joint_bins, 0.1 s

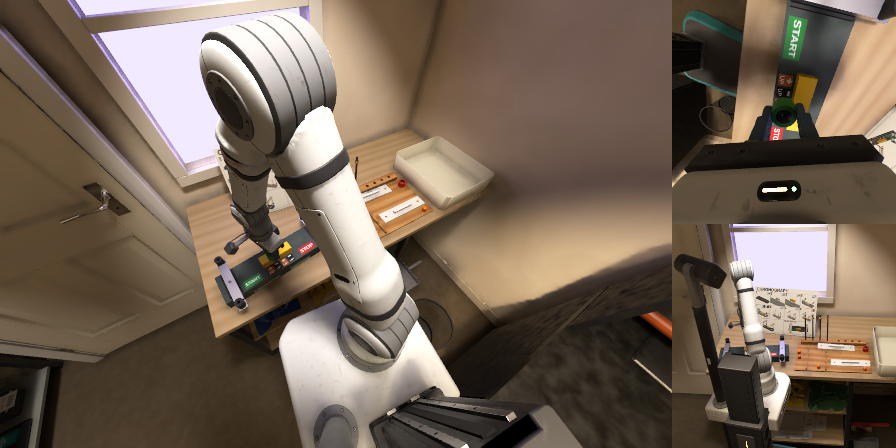R joints -28 22 133 -1 25 -91, 393 177 137, 0 0 -100, 87 49 0, 33. Torso joints 554. Base. Head -23 54. Camera -9 122 776, 54 -23 -81, -39 -92 0

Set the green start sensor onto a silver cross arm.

122 130 125 126 130 120 0 128 128 128 128 128 128
